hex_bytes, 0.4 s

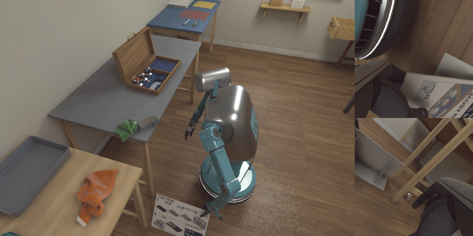R 115 1447 1258, -16 97 -20, -59 -26 -76, 40, tips 15 9 125, 15 84 125, 7 44 74. L 200 1595 646, -58 77 -27, -28 -50 -82, 24, tips 15 -28 124, 21 -67 125, 5 -66 125. Base. Camera 1824, 1 69 72, 100 -1 0

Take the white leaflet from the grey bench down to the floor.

80080080080080080096A8008008008008008008008008008297F4848800800800C01800800800800800800800800800800800800
